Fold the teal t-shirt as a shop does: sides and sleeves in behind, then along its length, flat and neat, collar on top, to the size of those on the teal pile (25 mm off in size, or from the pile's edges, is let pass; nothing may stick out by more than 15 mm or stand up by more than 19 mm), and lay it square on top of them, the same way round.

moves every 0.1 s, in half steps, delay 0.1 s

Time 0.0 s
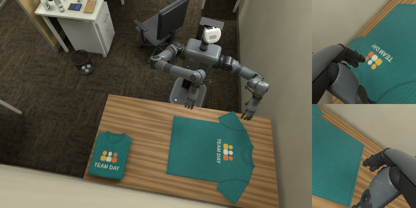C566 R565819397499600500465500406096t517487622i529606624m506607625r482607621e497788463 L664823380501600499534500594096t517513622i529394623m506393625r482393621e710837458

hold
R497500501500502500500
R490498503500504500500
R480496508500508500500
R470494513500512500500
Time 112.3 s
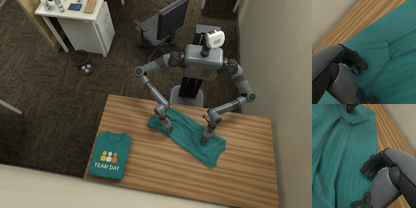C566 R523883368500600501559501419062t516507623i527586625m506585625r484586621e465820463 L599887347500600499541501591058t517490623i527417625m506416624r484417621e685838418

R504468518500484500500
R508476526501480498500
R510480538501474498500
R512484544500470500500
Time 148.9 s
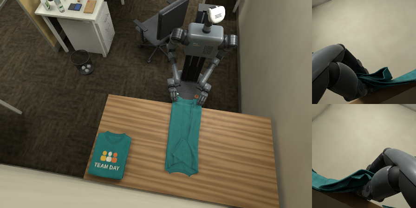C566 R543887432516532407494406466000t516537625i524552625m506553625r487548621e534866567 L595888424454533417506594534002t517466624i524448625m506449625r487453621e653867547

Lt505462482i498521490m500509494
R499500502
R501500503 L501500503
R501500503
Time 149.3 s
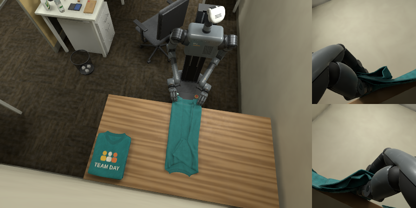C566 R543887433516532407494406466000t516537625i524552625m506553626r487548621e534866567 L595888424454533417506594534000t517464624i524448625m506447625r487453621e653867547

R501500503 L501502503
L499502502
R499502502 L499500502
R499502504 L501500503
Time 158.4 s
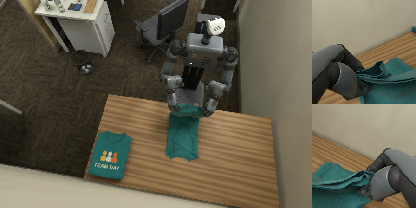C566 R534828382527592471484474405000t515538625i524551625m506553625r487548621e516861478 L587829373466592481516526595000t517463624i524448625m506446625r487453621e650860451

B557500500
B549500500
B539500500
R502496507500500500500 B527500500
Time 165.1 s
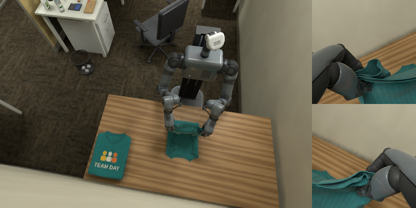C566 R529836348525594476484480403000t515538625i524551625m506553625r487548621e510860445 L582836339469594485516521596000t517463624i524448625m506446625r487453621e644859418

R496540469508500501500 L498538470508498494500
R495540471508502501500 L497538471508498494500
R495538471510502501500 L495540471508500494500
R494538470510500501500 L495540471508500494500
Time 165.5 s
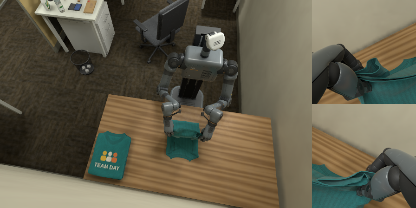C566 R527845342524596483483486402000t515538625i524551625m506553625r487548621e510859442 L582844333473596491516514598000t517463624i524448625m506446625r487453621e643858416

R494540470508500501500 L495540471508500496500
R495540471508500501500 L495540471508500496500
R497540471510500501500 L495540473510500497500
R497540471510500501500 L495540473510500497500i498522490
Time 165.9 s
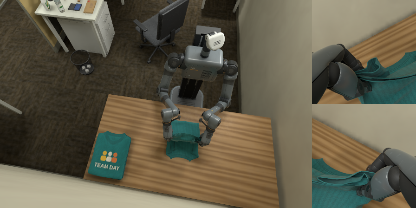C566 R526853335523597490484494402000t515538625i524551625m506553625r487548621e510857439 L581853326476597498517507598000t517463624i524448625m506446625r487453621e642856414

R495540471508500501500 L495540473508498496500e503484480
R495542471508500501500 L495542473508500496500
R495540471510502501500 L497540471510500495500
R497540471510502501500 L495542473510500495500m500512494e497480478
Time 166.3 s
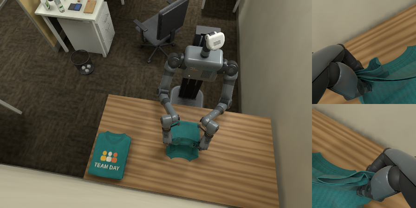C566 R525862329522597497484501401000t515538625i524551625m506553625r487548621e511855435 L580862321478598504517499599000t517463624i524448625m506446625r487453621e642853410

R497542473510500501500 L494540475508500496500e497480478
R497542473510500501500 L496540475508500496500
R497540473510500501500 L496540475510500495500
R496538475510500501500 L496540475510500495500
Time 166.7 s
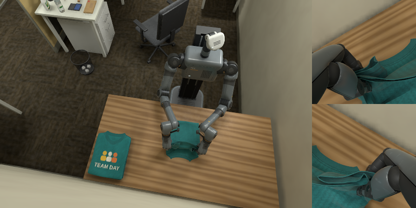C566 R525872323521598505483509402000t515538625i524551625m506553625r487548621e512851429 L579871315482598512517491598000t517463624i524448625m506447625r487453621e640849405

R497532480508500501500 L497534480508500494500
R500526483508500501500 L497528484506500496500
R500518489 L499518491503500497500
R500510494502500501500 L499510496e503490491
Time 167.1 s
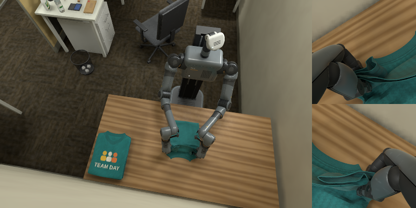C566 R524879318521597513483516403000t515538625i524551625m506553625r487548621e514846424 L578879310485597519516484597000t517463624i524448625m506447625r487453621e635844402

hold
L501500498500500500500
hold
hold
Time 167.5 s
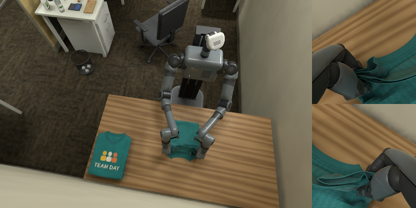C566 R524880317520597514484517403000t515538625i524551625m506553625r487548621e515845423 L578881310486597519516483597000t517463624i524448625m506447625r487453621e636843400

hold
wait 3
R499500496 L501500503
R498500493t505527488i499488495m500495496r499506501 L501500504t503475489i499513494m500505496r499494501
R500500494t502502497i501506500m500510499r499513501 L500500500t501498497i501494499m500490499r499484501
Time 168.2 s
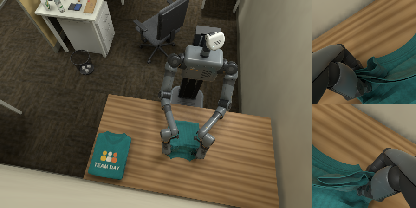C566 R524881317520597513483517403000t515538625i524552625m506553625r487548621e515845423 L578881310486597519516483597000t517463624i524448626m506446625r487452621e636843401

R499500496497500501500t501482500i502521500m500517500r498522501 L499500496497500501500t500516499i502481500m500483499r498473502
R498500495t502477500i502522499m500520500r498524500 L498500493t500521500i502478499m500480500r498481500
R498500495496500501500t501479500i502519499r499515499 L498500493496500501500t500520501i502482499r499492498
R498500493493500502500t500491499i501507499 L499500491494500500500t500508500i501492499m500494500r500495498
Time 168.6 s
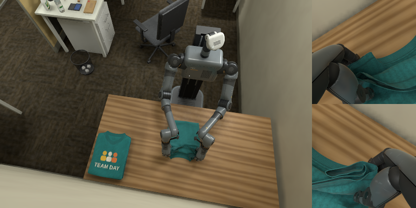C566 R523881316520597512483516403034t517522624i526572625m506572625r485573622e515844422 L578881309485597518516484597034t517478623i526428625m506427624r485428622e636843401

R498500493493500502500t500498500 L499500491494500500500t500502500i500498500
R498500493496500501500t500501500 L498500489493500502500
R499500491493500502500 L498500489493500502500
R500500489493500502500 L498500489493500502500
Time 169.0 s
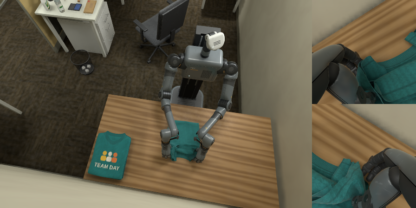C566 R523881314519598508483511402043t517517624i526576624m506576625r485576621e515845422 L578881306485598513516490598042t517483623i526424625m506424624r485424621e636843401

R499500491493500502500 L498498489493502502500
R498500489491500501500 L498498489493502502500
R497502490491500501500 L498500489491500501500
R498500489490500503500 L498500487489500502500
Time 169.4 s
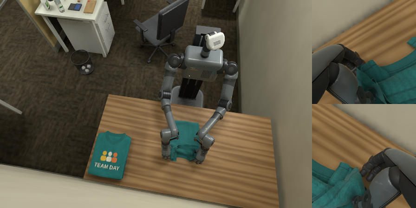C566 R523881311518598502483505402042t517518623i526576624m506576625r485576621e515845423 L577880304484598508517495598042t517483623i526424625m506424624r485424621e636843401

R499498485489500502500 L496500486489500502500
R498498482487500502500 L497500484487498502500
R498500482484500503500 L498500482486500504500
R497500484484500503500 L498500482486500504500
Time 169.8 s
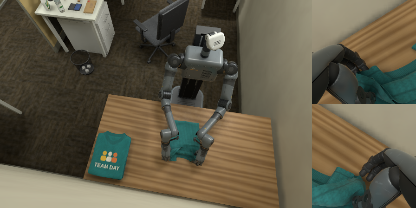C566 R522881307516598493484496401042t517518623i526576624m506576625r485576621e515846423 L576881300482598499517504598042t517483623i526424625m506424624r485424621e636844401

R497500484487500502500 L497500484484500503500
R496500486487500502500 L498500489487500502500
R498498489489500502500 L499500491489500502500
R498496493491500501500 L498494493491500501500
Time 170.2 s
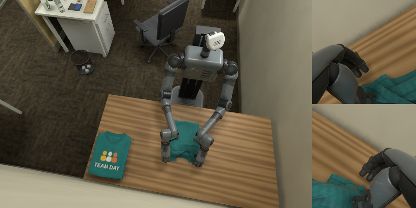C566 R521881304514597483484485402042t517518623i526576624m506576625r485576621e515847424 L576880296481597489517515597042t517483623i526424625m506424624r485424621e636845402

R499490497494500500500 L499488496493500502500
R498480499496502501500 L499478497
R499470497496502501500 L500472500497500501500
R501470498497500501500 L500470500
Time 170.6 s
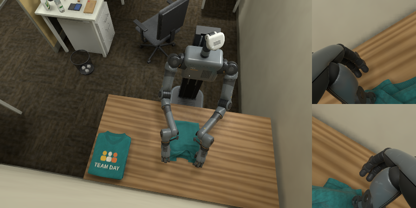C566 R521877303514597478483481403042t517518623i526576624m506576625r485576621e515848425 L576877295479597484517519597042t517483623i526424625m506424624r485424621e637846403

R500474500 L500474500498500499500
R500480500 L500480500
R500488500498500499500 L500488500
hold
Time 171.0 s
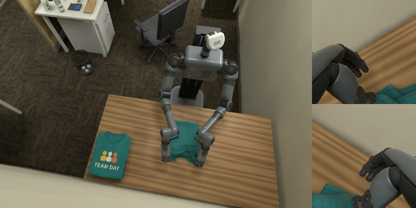C566 R521872303513597477484480403042t517518623i526576624m506576625r485576621e514847425 L576872295480597483517520596042t517483623i526424625m506424624r485424621e637845402

hold
R500498500
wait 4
R500496506502500501500 L503494503
R498488512504500499500 L507488509502500501500
R496478524507500498500 L513478517504498499500
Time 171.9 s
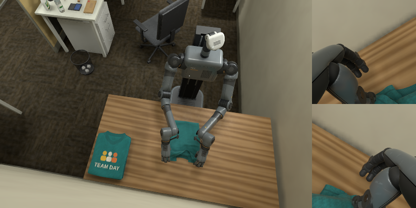C566 R521872303513596477484480403042t517518623i526576624m506576625r485576621e514848425 L576872295480597483517520596042t517483623i526424625m506424624r485424621e638845402

R494470534509500499500 L519470526509498499500
R492464546511500498500 L522464533511500498500
R496462554513498498500 L523462542514500496500
R502468556513498498500 L519468547514500496500
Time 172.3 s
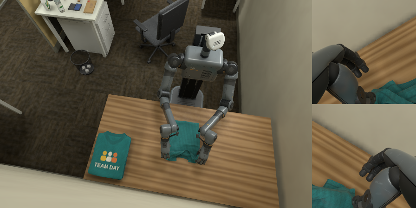C566 R520866310515598483483486402042t517518623i526576624m506576625r485576621e512849428 L579866301480597489516515598042t517483623i526424625m506424624r485424621e641846403

R507478558514500496500 L514478551513500498500e521506507
R508482560515500495500 L510482555515500499500
R510484561514500496500 L510484556515500499500
R510486561514500496500 L511486559515500499500
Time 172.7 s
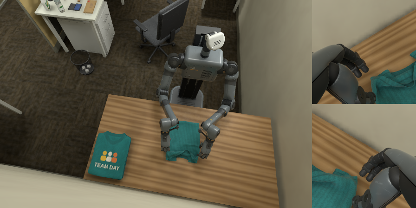C566 R521860323517598493483496402042t517518623i526576624m506576625r485576621e510852432 L583860312482598498516505599042t517483623i526424625m506424624r485424621e646848405

R510488563515498495500 L512488562513500498500
R511492563515498495500 L511490565515500499500
R511492563514500496500 L511492565515500501500
R510496556512500496500 L510494556513500500500
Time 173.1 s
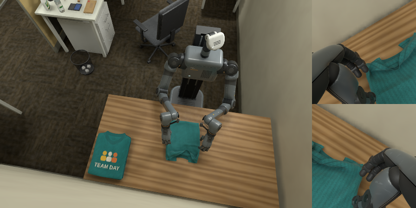C566 R523858337520598502484506402042t517518623i526576624m506576625r485576621e509855437 L585858326482598508516494599042t517483623i526424625m506424624r485424621e648851409

R507498545510500497500 L509498548511500500500
R506500532507500498500 L505500534
R503500520505500498500 L503500520504502499500
L501500509
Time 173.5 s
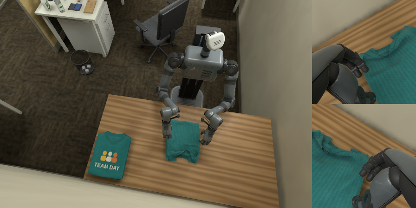C566 R525857348522597509483513402042t517518623i526576624m506576625r485576621e510858441 L587857337482597515516488598042t517483623i526424625m506424624r485424621e650854413

L501500503502500501500
hold
hold
R502502507 L500502506
